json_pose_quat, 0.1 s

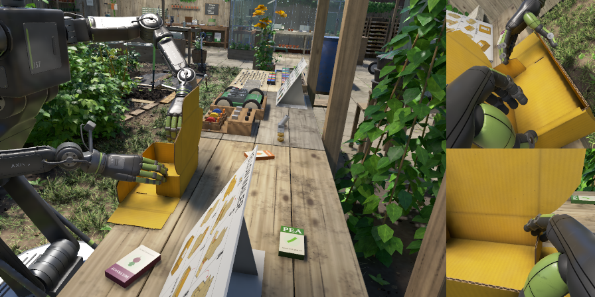R 455 -134 57, 31 65 -69, 95 -14 29, 96, tips 17 -20 119, 21 113 119, 5 115 120, -13 113 117, -28 111 98. L 490 63 111, -1 -17 -99, 1 99 -17, 38, tips 15 -21 124, 22 -72 125, 3 -76 127, -13 -72 122, -27 -75 109. Base. Camera 763 -1017 514, -9 93 -37, 99 11 5
{"right": {"position": [0.455, -0.134, 0.057], "rotation": [0.138, -0.657, -0.643, -0.369], "gripper": 0.096, "thumb": [0.017, -0.020, 0.119], "index": [0.021, 0.113, 0.119], "middle": [0.005, 0.115, 0.120], "ring": [-0.013, 0.113, 0.117], "little": [-0.028, 0.111, 0.098]}, "left": {"position": [0.490, 0.063, 0.111], "rotation": [0.002, -0.005, -0.996, 0.085], "gripper": 0.038, "thumb": [0.015, -0.021, 0.124], "index": [0.022, -0.072, 0.125], "middle": [0.003, -0.076, 0.127], "ring": [-0.013, -0.072, 0.122], "little": [-0.027, -0.075, 0.109]}, "base": [0.000, 0.000, 0.000]}

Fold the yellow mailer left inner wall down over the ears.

{"right": {"position": [0.449, -0.132, 0.043], "rotation": [0.163, -0.666, -0.637, -0.353], "middle": [-0.011, 0.097, 0.122], "ring": [-0.005, 0.097, 0.122], "little": [-0.028, 0.112, 0.097]}, "left": {"position": [0.492, 0.023, 0.105], "rotation": [0.001, 0.025, -0.999, 0.020], "gripper": 0.036, "middle": [0.004, -0.072, 0.126], "ring": [-0.013, -0.073, 0.122]}}
